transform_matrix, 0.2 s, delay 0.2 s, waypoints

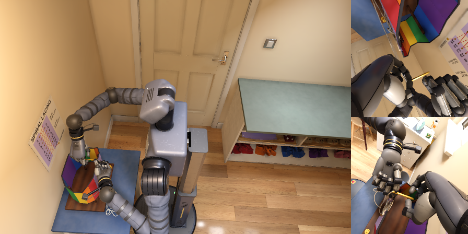R 429 24 396, -16 -9 -98, -2 100 -9, 6, tips 18 32 107, 18 63 108, 6 43 74, -10 41 65, -22 39 59. L 394 13 395, 41 -82 40, -7 41 91, 0, tips 18 -37 106, 19 -51 108, 7 -44 66, -10 -42 58, -22 -41 53. Base. Camera 46 649 1600, -4 -61 -79, -100 -3 7
right matrix: -0.988 -0.016 -0.156 0.429 -0.002 0.996 -0.089 0.024 0.157 -0.087 -0.984 0.396; gripper: 0.006; thumb: 0.018 0.032 0.107; index: 0.018 0.063 0.108; middle: 0.006 0.043 0.074; ring: -0.010 0.041 0.065; little: -0.022 0.039 0.059
left matrix: 0.907 -0.075 0.414 0.394 0.407 0.406 -0.818 0.013 -0.107 0.911 0.398 0.395; gripper: 0.000; thumb: 0.018 -0.037 0.106; index: 0.019 -0.051 0.108; middle: 0.007 -0.044 0.066; ring: -0.010 -0.042 0.058; little: -0.022 -0.041 0.053
base: 0.000 0.000 0.000

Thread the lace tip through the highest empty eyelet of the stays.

right matrix: -0.988 -0.017 -0.157 0.429 -0.003 0.996 -0.089 0.025 0.158 -0.088 -0.984 0.407; index: 0.018 0.062 0.108; middle: 0.006 0.043 0.073; little: -0.021 0.039 0.059
left matrix: 0.926 -0.090 0.366 0.352 0.377 0.236 -0.896 0.023 -0.005 0.968 0.252 0.361; thumb: 0.018 -0.040 0.104; index: 0.020 -0.047 0.106; middle: 0.007 -0.045 0.067; ring: -0.011 -0.042 0.059; little: -0.021 -0.041 0.053
